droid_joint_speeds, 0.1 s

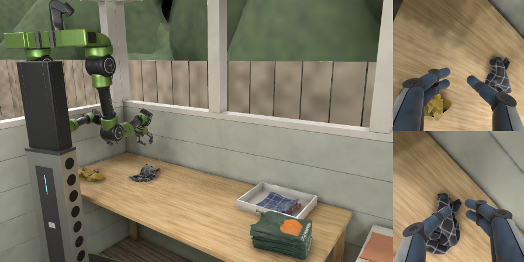R joints 1 1 101 30 -96 48, 548 -175 1022, 53 -1 -85, 51 -79 33, 24, tips 0 -21 146, 12 20 147, -12 20 147. L joints -1 3 93 51 -79 98, 527 97 1002, 15 -21 -97, 18 -95 23, 30, tips 0 24 145, 12 -23 147, -12 -23 146. Torso joints 837. Base. Camera -1321 -1398 1659, 88 40 -25, 40 -91 -2

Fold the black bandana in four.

[-0.21, 0.08, -0.38, -0.40, 0.10, -0.46, 0.81, 0.000, 0.000, 0.000, 0.000, 0.000, 0.000, 0.000, 0.000, 0.000, 0.00, 0.00, 0.00, 0.00, 0.00, 0.00, 0.76, 0.000, 0.000, 0.000, 0.000, 0.000, 0.000, 0.000, 0.000, 0.000, 0.000, 0.000, 0.000, 0.00]
